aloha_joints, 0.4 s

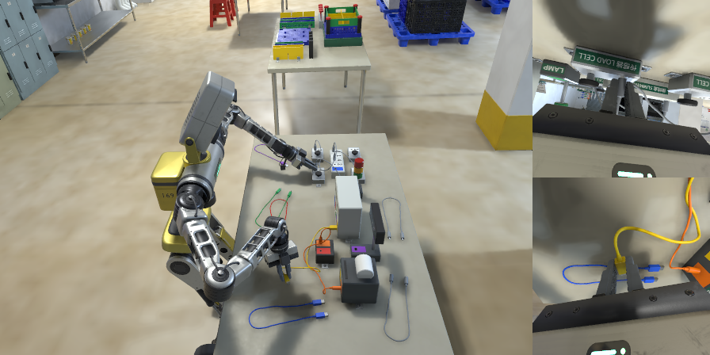R joints 70 63 -82 128 64 -95 128, 363 -276 76, 13 -22 -97, 90 44 3, 16. L joints 7 84 -38 110 -165 25 -109, 477 419 49, 81 0 -59, 1 100 0, 13. Torso joints 391. Base. Camera 442 -1187 1208, -10 79 -60, 99 8 -7
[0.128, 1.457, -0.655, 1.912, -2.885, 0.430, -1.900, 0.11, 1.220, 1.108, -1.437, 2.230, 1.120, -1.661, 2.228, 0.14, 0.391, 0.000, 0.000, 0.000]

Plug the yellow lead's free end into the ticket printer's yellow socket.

[0.145, 1.439, -0.681, 1.894, -2.833, 0.437, -1.956, 0.00, 1.305, 1.054, -1.498, 2.108, 1.060, -1.470, 1.683, 0.00, 0.390, 0.000, 0.000, 0.000]
